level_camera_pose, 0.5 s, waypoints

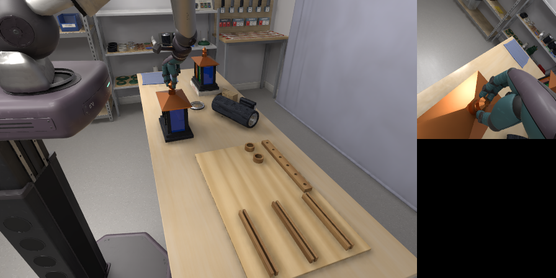R -154 354 925, 0 100 -1, -59 1 81, 21, tips 14 28 125, 24 64 125, 7 65 125, -10 40 64, -21 39 58. Base. Camera 578, 0 56 83, 100 -1 0
R461589481500600499441501581021t500500500i500500500m500500500r500500500l500500500 B500500500

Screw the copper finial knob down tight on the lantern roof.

R461589482500600500555500584007t503514496i499494498m500496499r500500495l500501496 B499500500
